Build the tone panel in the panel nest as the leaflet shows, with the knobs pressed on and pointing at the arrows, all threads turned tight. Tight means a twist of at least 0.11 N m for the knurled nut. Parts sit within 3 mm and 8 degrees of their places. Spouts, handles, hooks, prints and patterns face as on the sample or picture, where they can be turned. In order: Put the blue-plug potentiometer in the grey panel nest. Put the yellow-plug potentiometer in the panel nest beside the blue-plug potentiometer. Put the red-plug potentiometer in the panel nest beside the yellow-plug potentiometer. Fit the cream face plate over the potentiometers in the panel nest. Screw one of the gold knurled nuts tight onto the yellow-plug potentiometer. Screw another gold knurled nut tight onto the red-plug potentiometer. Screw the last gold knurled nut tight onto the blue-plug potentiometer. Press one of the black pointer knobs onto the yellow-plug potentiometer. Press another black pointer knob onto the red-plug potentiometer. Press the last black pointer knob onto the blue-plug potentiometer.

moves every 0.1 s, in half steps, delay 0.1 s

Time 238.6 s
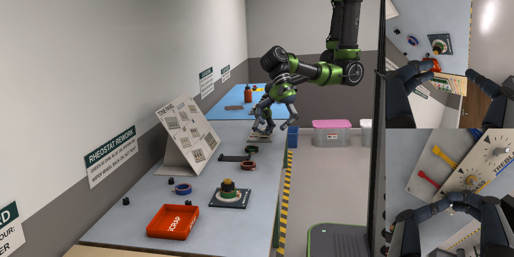C516 R577632672500600499591501541000t500492627i512505629m488511631e673550701 L559581539458587473582523447056t500537634i512464636m488464636e645551597

Rt500513492i500493495m500485492
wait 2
R505502503t500510494i500495497m500488494
Rt500503498i500498499m500496498
R505500503t500499500i500501500m500501500
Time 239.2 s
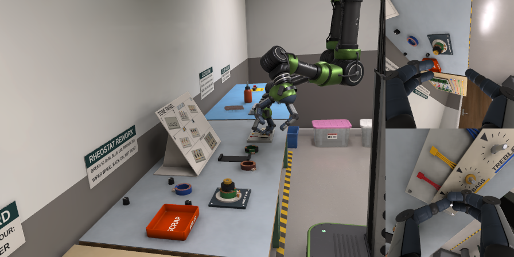C516 R577632672500600499592501538000t500493627i512505629m488511631e673550700 L559581539458587473582523447056t500537634i512464636m488464636e645551597

Rt500498500i500503500m500502500
Rt500496500i500504500m500504500
Rt500495500i500505500m500504500
hold
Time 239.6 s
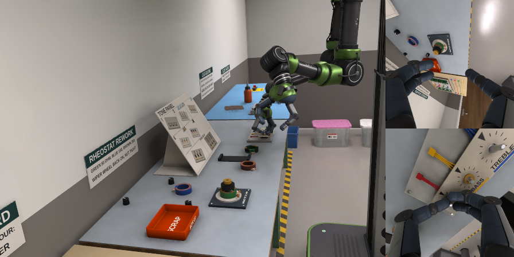C516 R577632672500600499592500538001t500491627i512506629m488512631e673550701 L559581539458587473582523447056t500537634i512464636m488464636e645551597

R502500501
Rt500499501i500504501
R502498501t500499502m500499500
R502494501i500503501
R502490501500494500500
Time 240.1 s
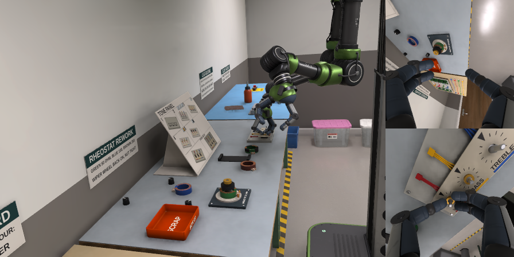C516 R577632672500600499592501538010t500487628i512512629m488515631e673550701 L559581539458587473582523447056t500537634i512464636m488464636e645551597

R504488502502466501500t500499501i500501501
R504490500502434501500i500501501
R503492499500406500500m500500499
R501492498499386502500
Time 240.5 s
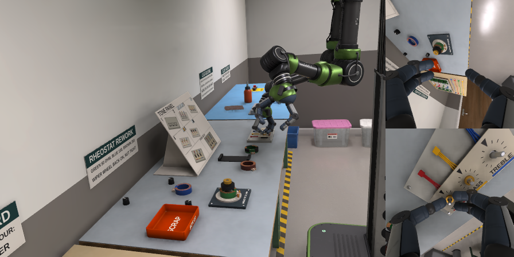C516 R578631672500600500581500558011t500486629i512513630m488514631e672550701 L559581539458587473582523447056t500537634i512464636m488464636e645551597

R498494499499374502500
R500496500499368502500
R500498500497366501500i500501500
R503498499497366501500
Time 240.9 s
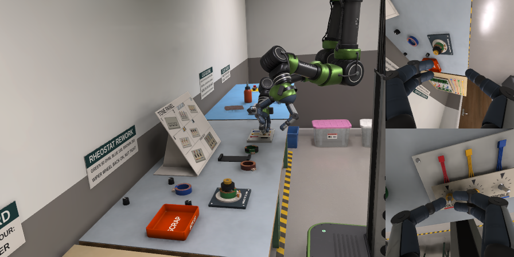C516 R578630672500600500532500595011t500485630i512513630m488514630e665549701 L559581539458587473582523447056t500537634i512464636m488464636e645551597

R504498502500366500500
R504500502500368500500
R504504502500368500500
R504506502500368500500
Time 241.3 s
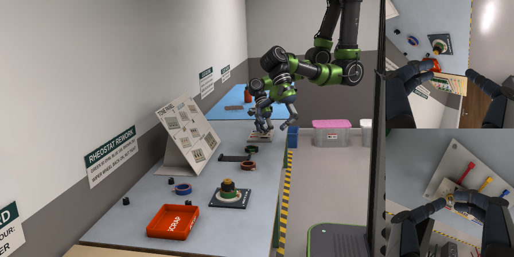C516 R578630672499600499447500585012t500485630i512514630m488514630e648544698 L559581539458587473582523447056t500537634i512464636m488464636e645551597

R504506500501386498500
R504506500501428498500
R503506499
R504504502500492500500
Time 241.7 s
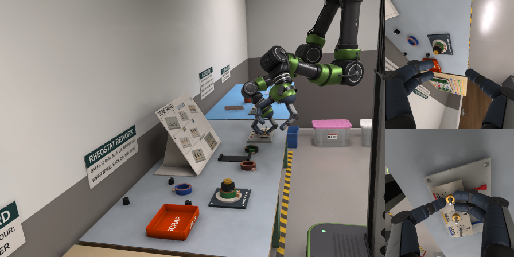C516 R578632672500600499408500540012t500485630i512514630m488514630e639539694 L559581539458587473582523447056t500537634i512464636m488464636e645551597

Rt500499500
hold
hold
hold
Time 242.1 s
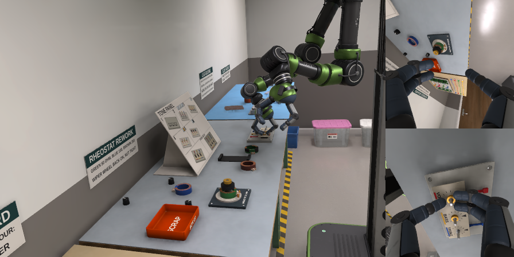C516 R578632672500600499408500538012t500485629i512514630m488514630e639539694 L559581539458587473582523447056t500537634i512464636m488464636e645551597

Rt500505500i500495500m500495500
R502500501502500501500
Ri500495500
Rt500505500i500501500m500495500
Rt500499500m500495500
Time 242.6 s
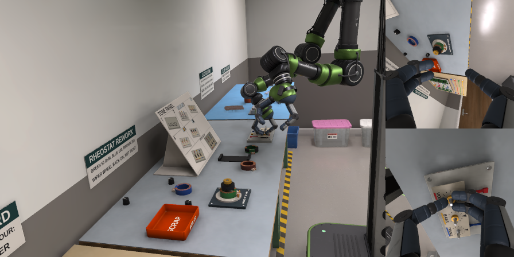C516 R578632672500600500408500539004t500490629i512511631m488509631e639539694 L559581539458587473582523447056t500537634i512464636m488464636e645551597

Rt500500499i500499499m500500499
R502500501t500503498i500496498m500498498
hold
hold
R502500501
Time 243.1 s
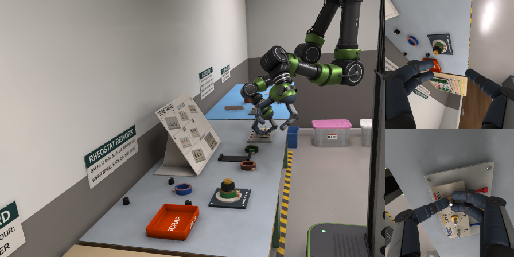C516 R578632672500600500408500539002t500490629i512511631m488508630e639539694 L559581539458587473582523447056t500537634i512464636m488464636e645551597

R503502499t500502499
Ri500496498
hold
hold
hold
hold
hold
Rm500499500
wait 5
R502502501500506500500
R503502499500512500500
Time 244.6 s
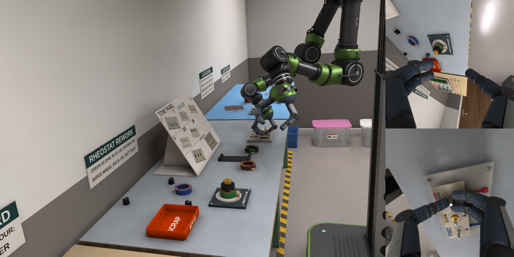C516 R578632672500600500408500539002t500491628i512511631m488508630e638539694 L559581539458587473582523447056t500537634i512464636m488464636e645551597

R503502499500516500500
R503502499500516500500
R503502499500518500500
R502502501500518500500
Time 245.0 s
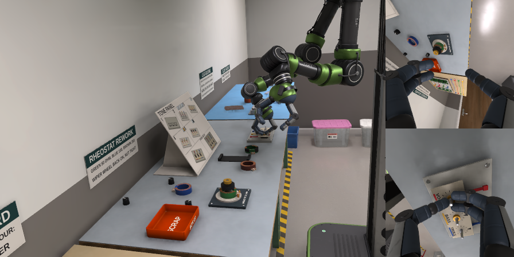C516 R578632672500600500412500548002t500491628i512511630m488509630e639540695 L559581539458587473582523447056t500537634i512464636m488464636e645551597

R502502501500518500500
R504502502500518500500
R504502500500518500500
R504502500500518500500
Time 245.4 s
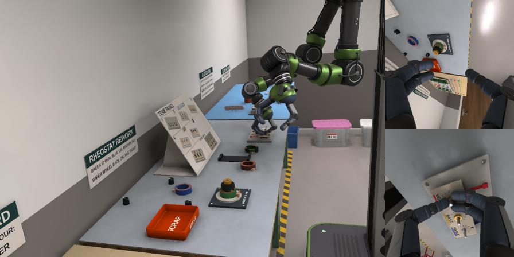C516 R578632672500600500417500556001t500491628i512510630m488509630e640540695 L559581539458587473582523447056t500537634i512464636m488464636e645551597

R504502502500520500500
R504502502499520502500
R504504502499518502500
R504504502500518500500t500501501i500497498
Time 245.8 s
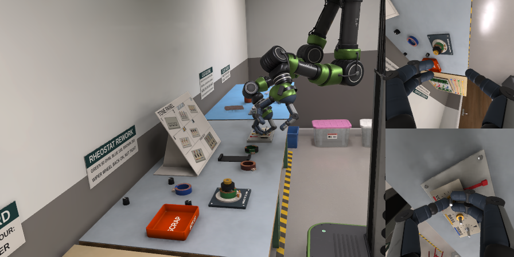C516 R578632672500600500424500565001t500491628i512510630m488509630e642541696 L559581539458587473582523447056t500537634i512464636m488464636e645551597

R504504502500518500500
R504504502500518500500
R504504502500518500500
R504504502500518500500t500502499i500498499m500497499
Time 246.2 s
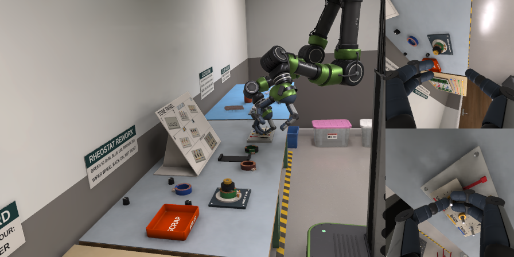C516 R578632672500600500430500572001t500491628i512510630m488509630e644542697 L559581539458587473582523447056t500537634i512464636m488464636e645551597

R504504502500516500500
R504504502500512500500t500503499i500497499
R504504502500508500500
R504504502500506500500t500503498i500496498m500495498
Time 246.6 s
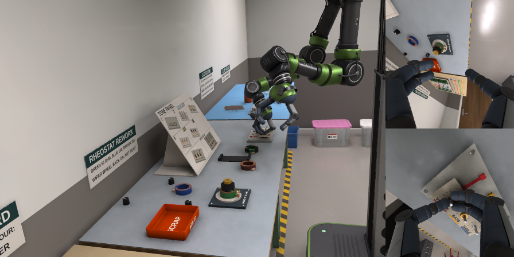C516 R577632672500600500437500577001t500492627i512509630m488510630e645543697 L559581539458587473582523447056t500537634i512464636m488464636e645551597

R504504502500506500500
R504504502500508500500t500505498
R504504502500512500500
R504504502500514500500t500506497i500495497m500494497
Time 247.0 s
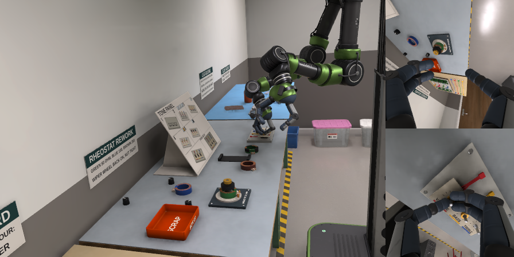C516 R577632672500600500440500580000t500492627i512509630m488509630e646543698 L559581539458587473582523447056t500537634i512464636m488464636e645551597

R504504502500512500500
R504504502500510500500
R504504502500508500500t500507496i500494496m500492496
R505504503500508500500
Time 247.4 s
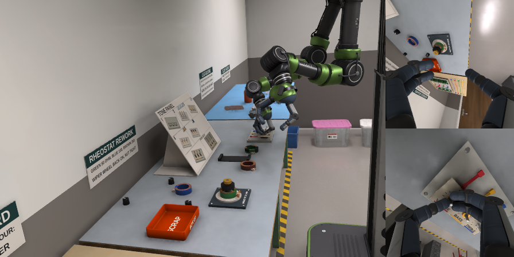C516 R577632672500600500445500584000t500492627i512509630m488510630e647544698 L559581539458587473582523447056t500537634i512464636m488464636e645551597

R505504503500508500500
Rt500508495i500493496m500491495
R504504502500506500500
R504504502500506500500t500509494i500493495m500490495
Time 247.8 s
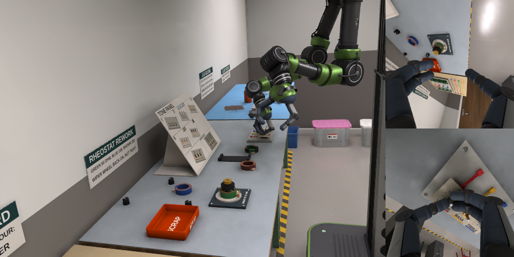C516 R577632672500600500448500586000t500492627i512508630m488510630e648544698 L559581539458587473582523447056t500537634i512464636m488464636e645551597

R504504502500508500500
R505504503500508500500t500510494i500492495
R505504503500508500500t500511493m500489494
R505504503500508500500
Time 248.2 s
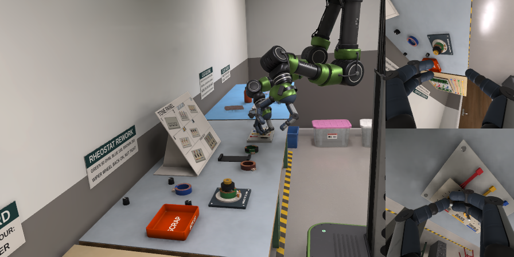C516 R577632672500600500452500588000t500492627i512508630m488510630e648544698 L559581539458587473582523447056t500537634i512464636m488464636e645551597

R505504503500508500500i500491494m500488493
R505504503500510500500t500512492
R502498501500498500500
hold
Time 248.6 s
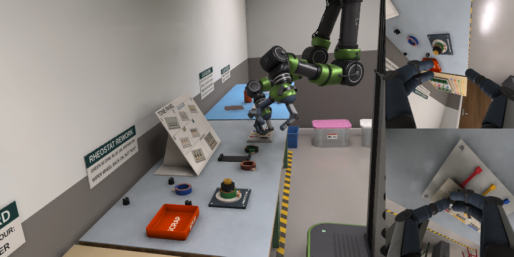C516 R577632672500600500455500589000t500492627i512508630m488510630e649544698 L559581539458587473582523447056t500537634i512464636m488464636e645551597

hold
hold
hold
Rt500511493i500492495m500489494
Rt500509494i500493496m500490495
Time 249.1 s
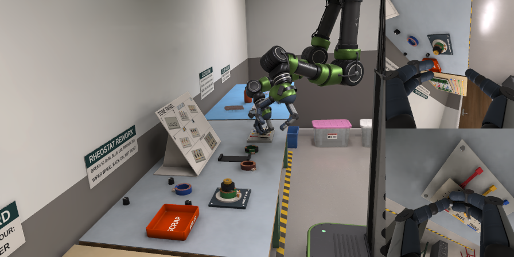C516 R577632672500600500453500588000t500492627i512508630m488510630e648544698 L559581539458587473582523447056t500537634i512464636m488464636e645551597

Rt500503498i500498498m500496497
Rt500496501i500504500m500502499
Rt500493502i500506501m500504500
Rt500492502i500507501m500505500
R504500502t500494502i500504501
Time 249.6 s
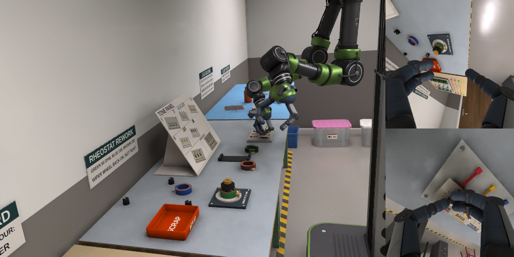C516 R577632672500600500453500588007t500488628i512512630m488512630e649544698 L559581539458587473582523447056t500537634i512464636m488464636e645551597

Rt500498501m500502500
hold
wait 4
R502480501t500497500i500503500m500503500
R504460504498500504500t500496500
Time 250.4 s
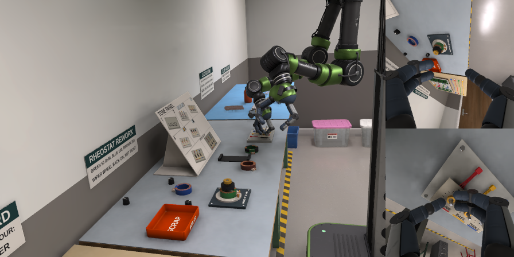C516 R577632672500600500453500588014t500484629i512515631m488515630e649544698 L559581539458587473582523447056t500537634i512464636m488464636e645551597

R518446518495506518500t500497500
R536446536493514537500t500499500
R557454556487522552500
R569456571484528559500
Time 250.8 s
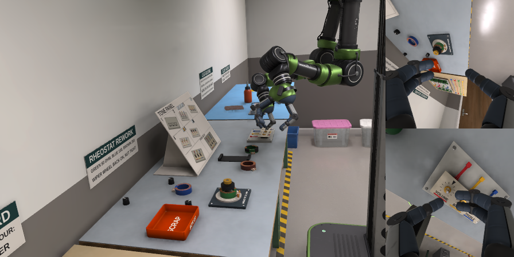C516 R580624675488599498457497590019t500481630i512517631m488518630e659548700 L559582539458587473582523447056t500537634i512464636m488464636e645551597

R577456584484534554500
R577456591486538545500
R571460585491536531500
R560466575492532521500
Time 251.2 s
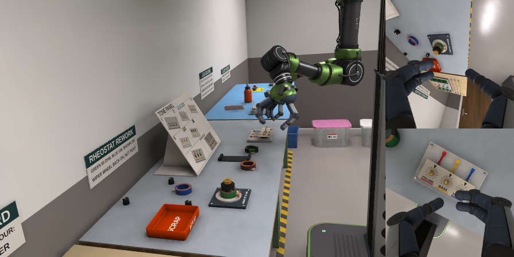C516 R592616689459591494476496597019t500481630i512517631m488518630e692550703 L559581539458587473582523447056t500537634i512464636m488464636e645551597

R545474557495526515500
R534482540497518510500
R520490523499510506500
hold
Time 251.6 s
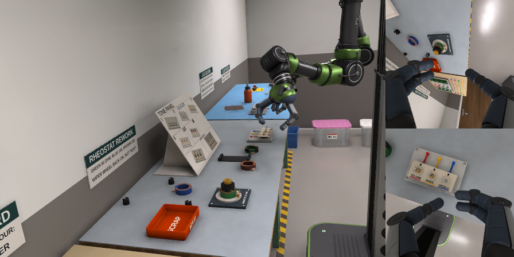C516 R599612698451587497491498600019t500481630i512517631m488518630e706548697 L559581539458587473582523447056t500537634i512464636m488464636e645551597

hold
hold
R503500499
hold
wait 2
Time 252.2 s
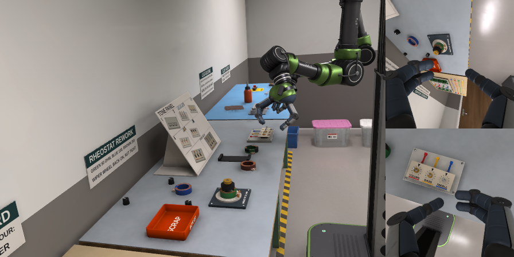C516 R599612699450587498492498600019t500481630i512517631m488518630e708547697 L559581539458587473582523447056t500537634i512464636m488464636e645551597

R503500499
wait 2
B503502500
B510507500
B521515501
B532523502
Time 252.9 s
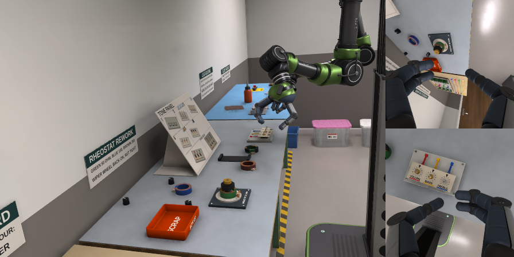C516 R597612699450586497492498600019t500481630i512517631m488518630e706547696 L557581539458586473582523447056t500537634i512464636m488464636e643551596

B541530502
B548535502
B552538502
B553538503
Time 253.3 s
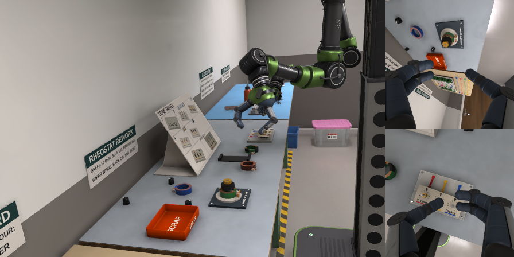C516 R575612691450586497491498600019t500481630i512517631m488518630e687547690 L536581531458587472582523448056t500537634i512464636m488464636e624551590

B551537502
B547534502
B541530502
B533523502
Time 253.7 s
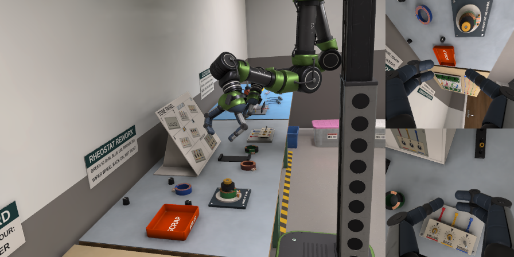C516 R550612682450587497490498600019t500481630i512517631m488518630e662547682 L512582522459587472583523449056t500537634i512464636m488464636e600551582

B523516501
B511508500
hold
hold
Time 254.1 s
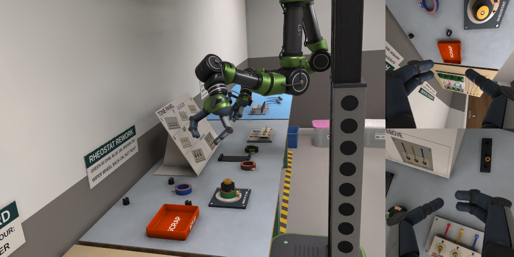C516 R540612679450587497490498599019t500481630i512517631m488518630e650547678 L502582518459587472583523449056t500537634i512464636m488464636e588551578

hold
hold
hold
hold
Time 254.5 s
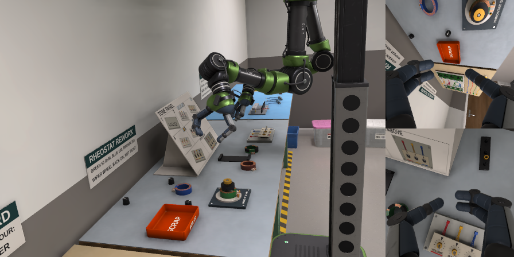C516 R542612680450586497490498600019t500481630i512517631m488518630e650547679 L504581519458587472583523449056t500537634i512464636m488464636e588551578

hold
hold
hold
R490506520499506497500
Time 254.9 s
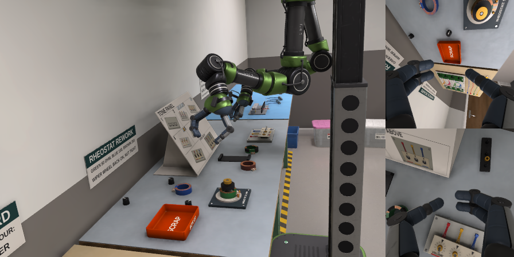C516 R541612679450587497490498599019t500481630i512517631m488518630e650547678 L503581519459587472583523449056t500537634i512464636m488464636e588551578

R469516538499512493500
R444528566500520491500
R431536584500526491500
R419542598497530492500
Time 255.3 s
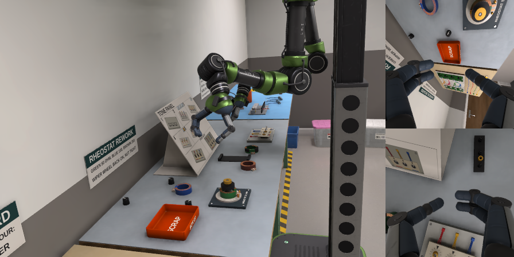C516 R535615686453588500498498600019t500481630i512517631m488518630e644549679 L504581519459587472583523449056t500537634i512464636m488464636e588551578

R415546607495532488500
R410546607490532475500
R409542600485530459500
R414534573484526447500
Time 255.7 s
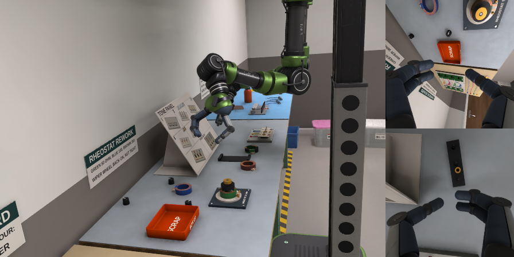C516 R518624706466594504518502598019t500481630i512517631m488518630e617551688 L503581519459587472583523449056t500537634i512464636m488464636e588551578

R423526542486522444500
R441520510491516451500
R460514495497510462500
R480508490499506479500
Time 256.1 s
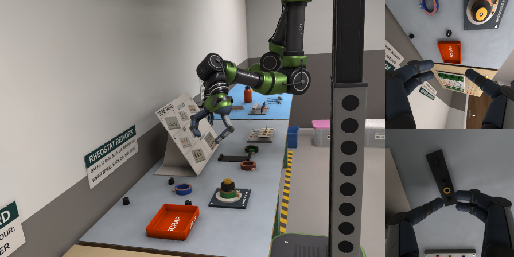C516 R508629711493600500529502596019t500481630i512517631m488518630e595545697 L503581519459587472583523449056t500537634i512464636m488464636e588551578

hold
hold
R502498501500500500500
hold
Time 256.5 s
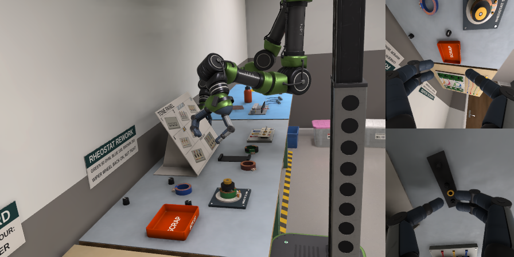C516 R506629710500600500531500595019t500481630i512517631m488518630e587542698 L504581519459587472583523449056t500537634i512464636m488464636e588551578

hold
R503510499
R504520500
R504528500
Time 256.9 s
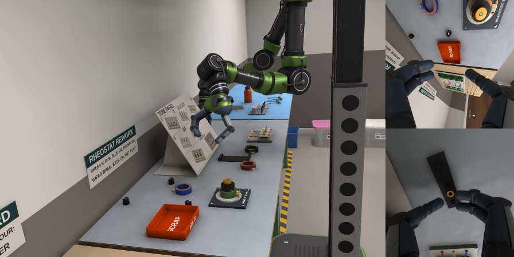C516 R506631710500600500531500595019t500481630i512517631m488518630e586542699 L503581519459587472583523449056t500537634i512464636m488464636e588551578

R503530499
R502528501
R502522501
R502514501
